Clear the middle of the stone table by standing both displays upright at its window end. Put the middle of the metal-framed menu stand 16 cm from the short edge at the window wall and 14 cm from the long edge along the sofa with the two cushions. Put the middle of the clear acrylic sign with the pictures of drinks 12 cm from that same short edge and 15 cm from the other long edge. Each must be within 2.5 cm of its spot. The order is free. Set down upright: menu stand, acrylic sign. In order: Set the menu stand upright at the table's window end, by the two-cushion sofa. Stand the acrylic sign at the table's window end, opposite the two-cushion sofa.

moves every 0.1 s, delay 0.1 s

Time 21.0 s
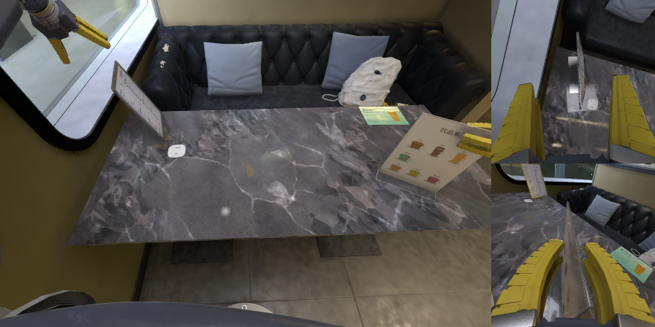C551 R666618373424525559560496580029e655591273 L368584436501588548591479536110e370557325

hold
hold
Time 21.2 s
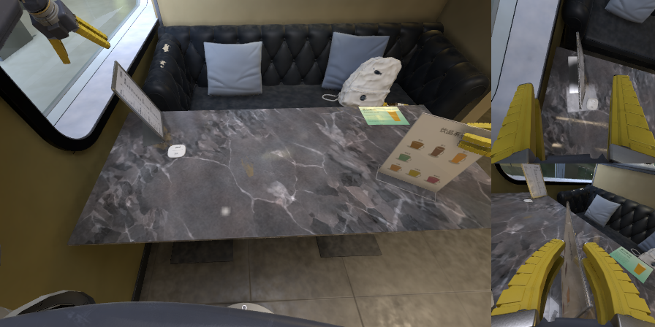C551 R666618373424525559560496580023e655591273 L368584436501588548591479536110e370557325

hold
hold
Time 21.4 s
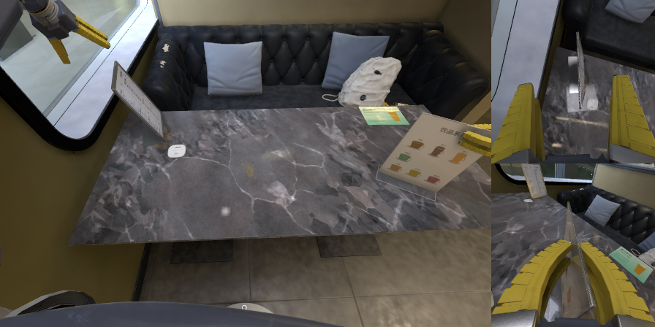C551 R666618373424525559560496580004e655591273 L368584436501588548591479536110e370557325

hold
R500499501
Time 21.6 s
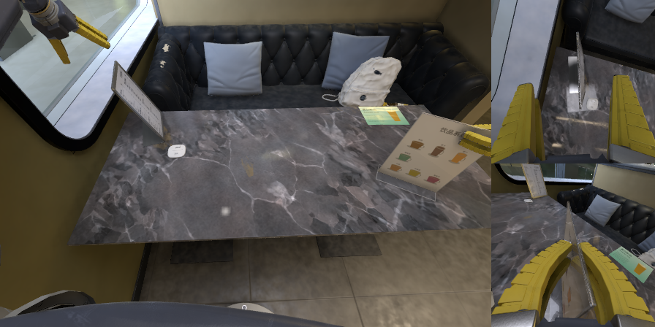C551 R666618373424525559560496580003e655591273 L368584436501588548591479536110e370557325

R500493501
R500486501
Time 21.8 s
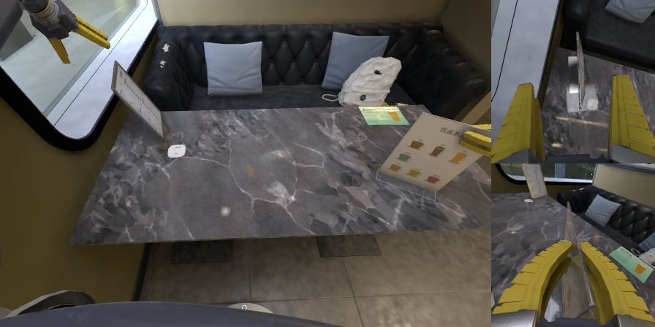C551 R666618373424525559560496580003e655591273 L368584436501588548591479536110e370557325

R501481499
R501483499
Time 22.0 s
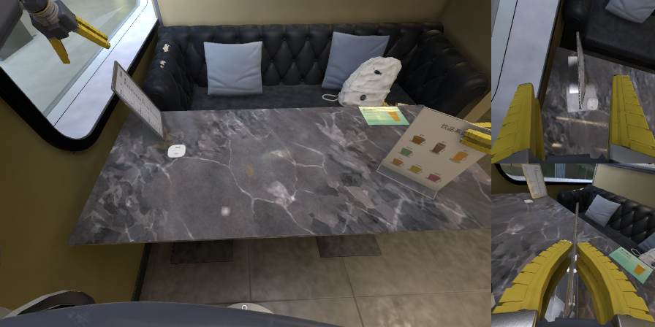C551 R666614373424526559560496580003e656589272 L368584436501588548591479536110e370557325

R500489500
hold
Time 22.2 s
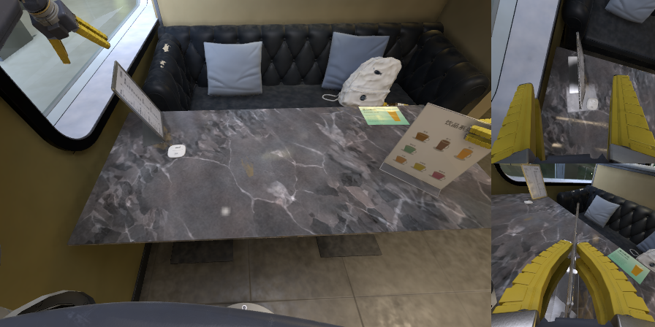C551 R666611373424526559560496580003e657589271 L368584436501588548591479536110e370557325

hold
hold
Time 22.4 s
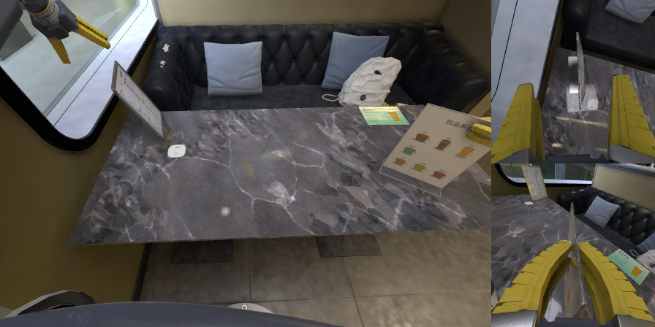C551 R666610373424526559560496580003e657589271 L368584436501588548591479536110e370557325

R497499499
R494499499
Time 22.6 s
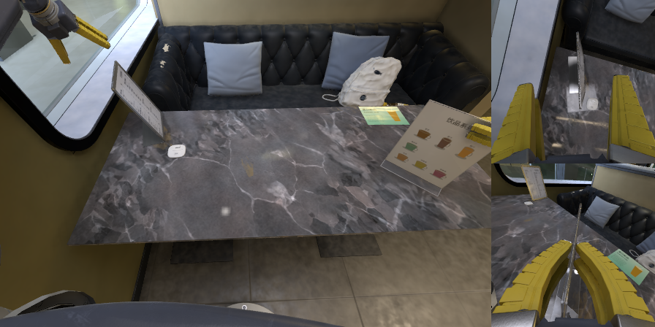C551 R666611373424526559561496579003e657589271 L368584436501588548591479536110e370557325

R488499499
R483500499
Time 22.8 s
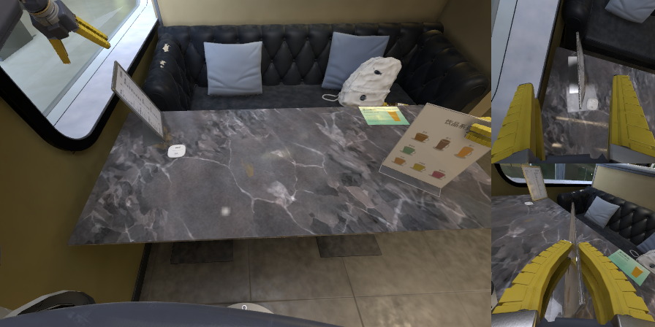C551 R665611373424526559560496580003e658590268 L368584436501588548591479536110e370557325

R476500497501499501500
R470500497
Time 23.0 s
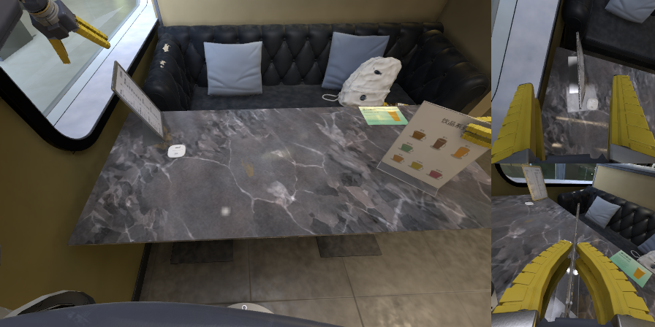C551 R660611372424526559560496580003e658593264 L368584436501588548591479536110e370557325

R463499497500498501500e500515481
R458498496500498500500e499515481
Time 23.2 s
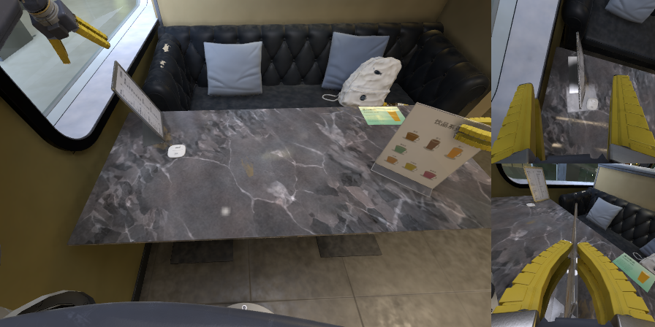C551 R653611372423525559560496580003e658596260 L368584436501588548591479536110e370557325

R452499495501497500500
R448499495
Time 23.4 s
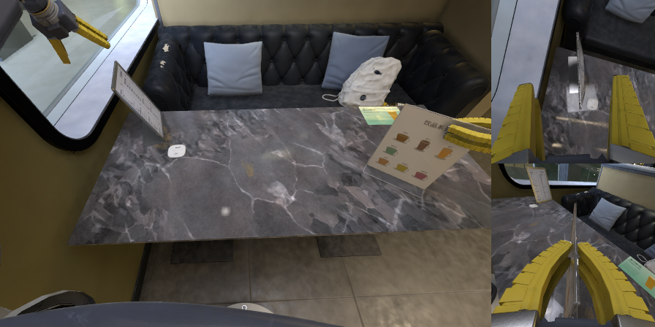C551 R644610371422526557558496581003e658599256 L368584436501588548591479536110e370557325

R446499496500497501500
R445499495500497501500
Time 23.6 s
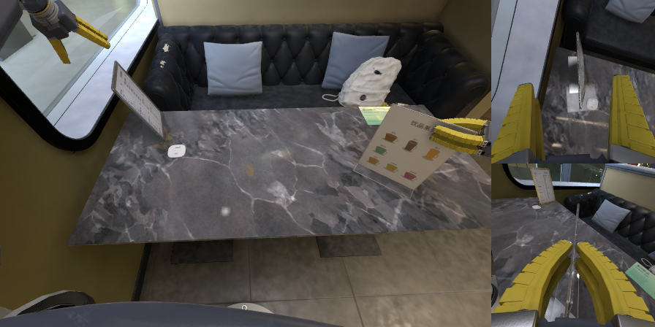C551 R633611370421526556557495582003e658602253 L368584436501588548591479536110e370557325

R444500496500497501500
R444500495
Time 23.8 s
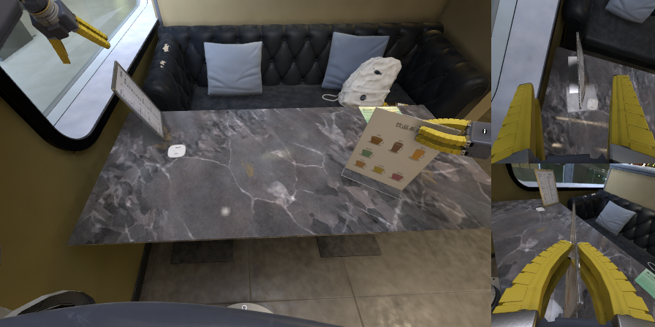C551 R621611369420526554555496583003e657604251 L368584436501588548591479536110e370557325

R444499496501497500500
R445499495501497500500
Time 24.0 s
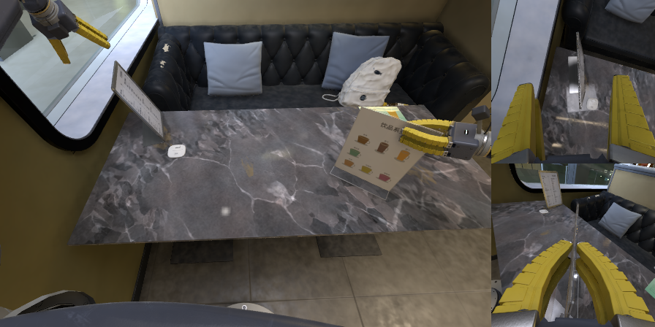C551 R612611368420526554555496584003e656606251 L368584436501588548591479536110e370557325

R445499496500497501500
R445500496500497501500e489514508
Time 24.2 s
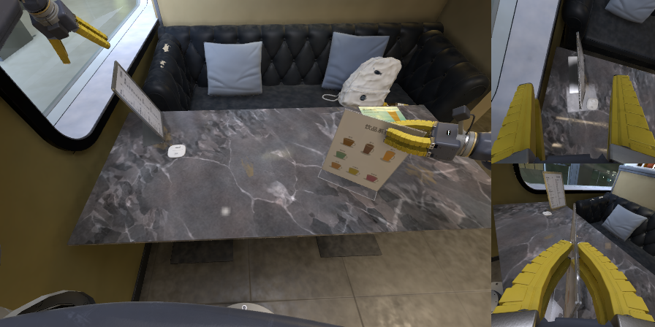C551 R597610367418526552552496585003e654609252 L368584436501588548591479536110e370557325

R445499496e488514510
R445499495501498500500e488513512
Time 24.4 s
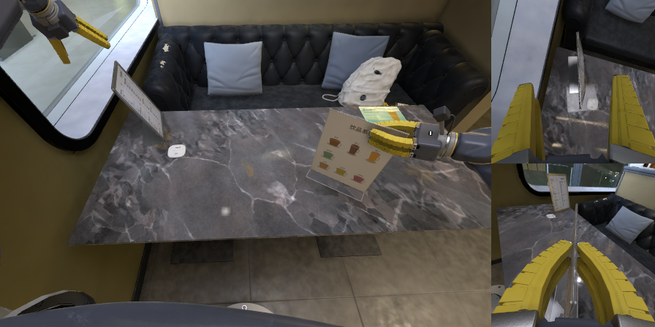C551 R588611366417526550551496586003e653611253 L368584436501588548591479536110e370557325

R445499495501497500500e487512515
R445500496500497501500e485512518
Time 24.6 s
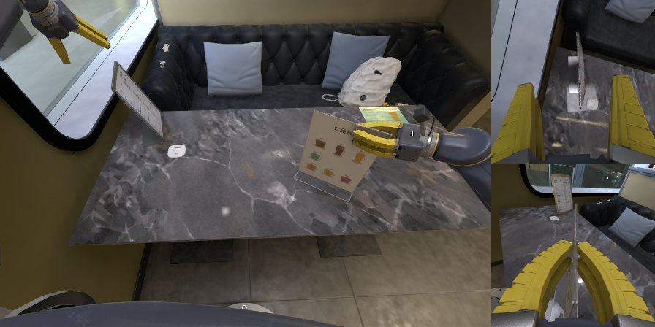C551 R574610365417526549549495587003e649614257 L368584436501588548591479536110e370557325

R445500496500498501500e484512519
R445499495501498500500e482513521
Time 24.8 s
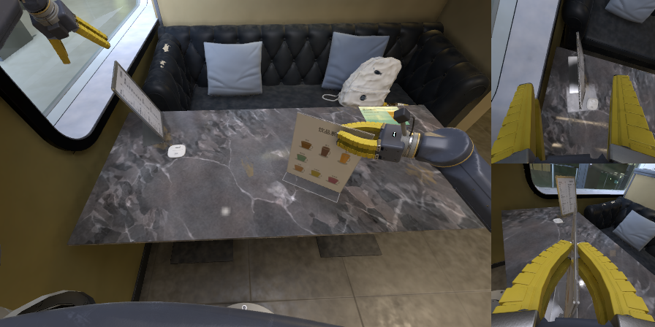C551 R562611364415526547548496588003e646617261 L368584436501588548591479536110e370557325

R445499495501497500500
R445499496500497501500
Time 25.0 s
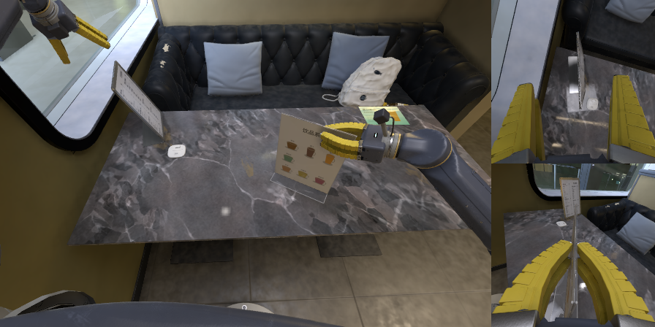C551 R550611363415526546546495589003e642620266 L368584436501588548591479536110e370557325

R445499496500498501500
R445499495500498500500
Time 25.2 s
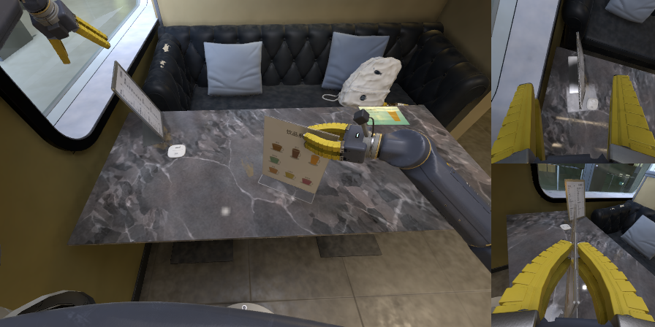C551 R538611362414525544544496590003e636622271 L368584436501588548591479536110e370557325

R445499495500498500500
R445499496500498501500
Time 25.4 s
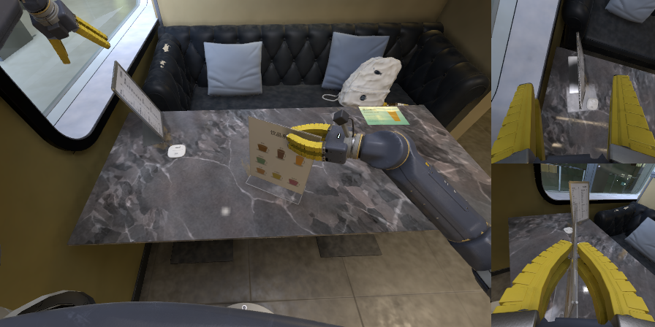C551 R526611361413526543543496590003e630625277 L368584436501588548591479536110e370557325

R445499496500497501500
R445499495
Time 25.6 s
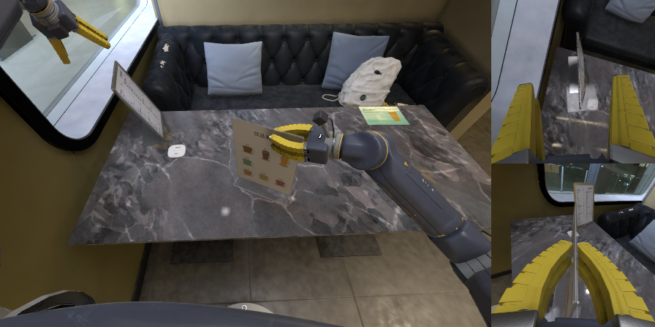C551 R515611360412526541541496591003e623628282 L368584436501588548591479536110e370557325

R445499495501498500500
R445499495501498500500
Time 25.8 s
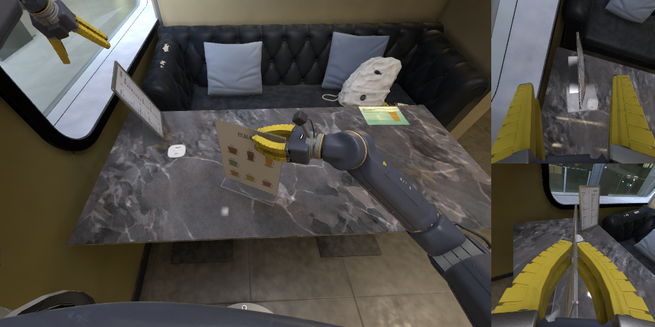C551 R503611359412526539540496592003e614631287 L368584436501588548591479536110e370557325

R445499496500497501500
R445499495
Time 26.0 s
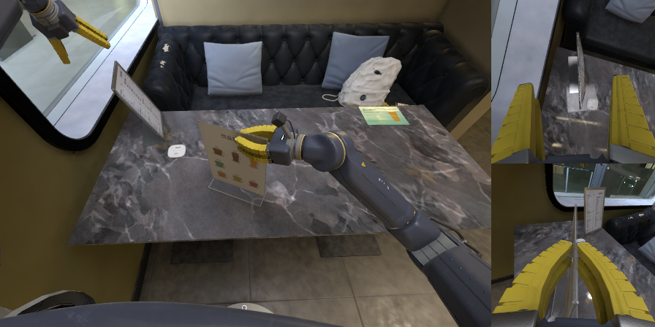C551 R494611358411526538539495592003e609632289 L368584436501588548591479536110e370557325

R445500495500498500500
R445499495501498500500
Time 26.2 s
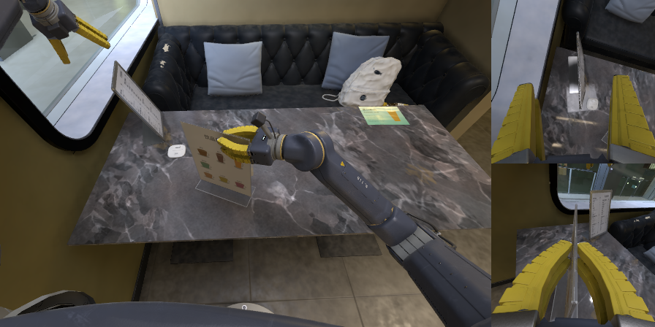C551 R479611357410525536536496593003e594635295 L368584436501588548591479536110e370557325

R446499496500498500500
R446499495500498500500
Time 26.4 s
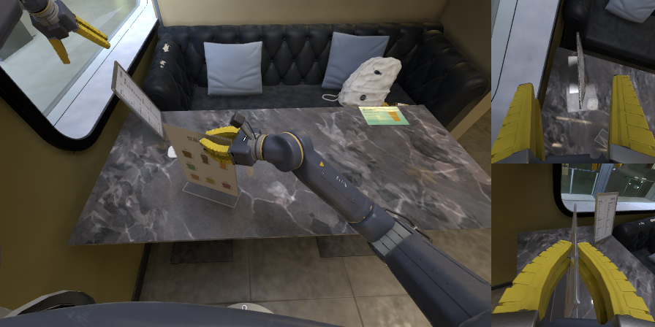C551 R467611356410525535535496594003e584636298 L368584436501588548591479536110e370557325

R445499495500498501500
R445500495500498501500
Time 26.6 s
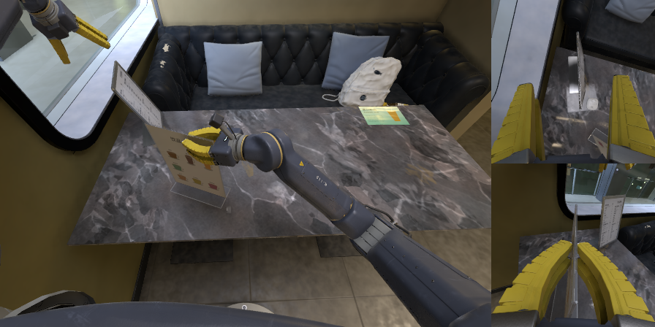C551 R456611355409526533533496594003e574636300 L368584436501588548591479536110e370557325

R445500495500497500500
R445499496
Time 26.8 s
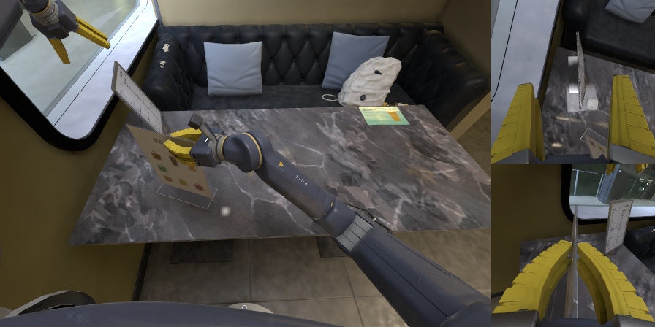C551 R444611354408525531531496595003e564636302 L368584436501588548591479536110e370557325

R445499496500498500500
R449499496500498500500
